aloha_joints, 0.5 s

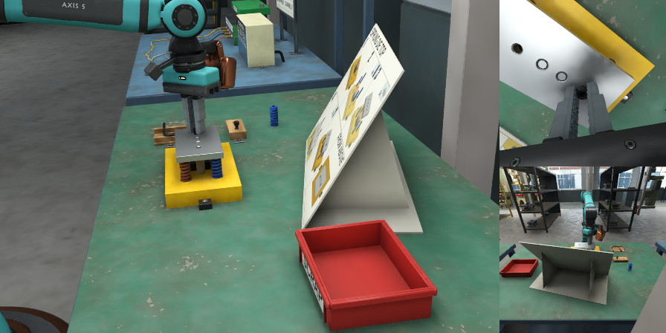R joints 22 -5 105 0 79 -47, 566 -205 99, 1 -1 -100, -42 91 -1, 12. Camera 99 -1221 465, 46 80 -38, 85 -52 -6
[0.385, -0.088, 1.835, -0.002, 1.383, -0.816, 0.11]

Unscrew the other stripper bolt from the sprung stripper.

[0.386, -0.087, 1.834, 0.000, 1.390, -2.071, 0.00]
